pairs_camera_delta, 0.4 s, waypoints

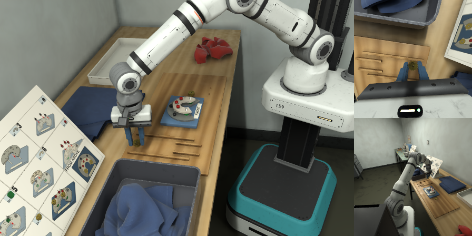R -124 70 982, 5 78 62, -100 5 2, 24. Base. Camera 721, -6 -78 -62

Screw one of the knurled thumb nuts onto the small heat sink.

position x=+77 y=-74 z=+47 rotation rx=-2.6 ry=-35.7 rz=-29.1 grip=-24 | base forward=+0 left=+0 turn_left=+0.0
